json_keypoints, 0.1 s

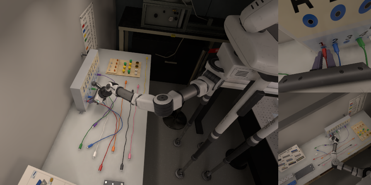R 965 37 872, 70 -1 -71, -2 -100 0, 15. Base. Camera 646 717 1760, 0 -67 -74, -99 -9 9
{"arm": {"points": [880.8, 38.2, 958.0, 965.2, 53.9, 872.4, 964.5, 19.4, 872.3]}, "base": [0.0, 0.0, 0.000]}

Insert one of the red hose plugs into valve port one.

{"arm": {"points": [892.6, 37.7, 957.3, 977.5, 46.7, 872.4, 977.1, 26.2, 872.2]}, "base": [-0.1, 0.0, 0.000]}
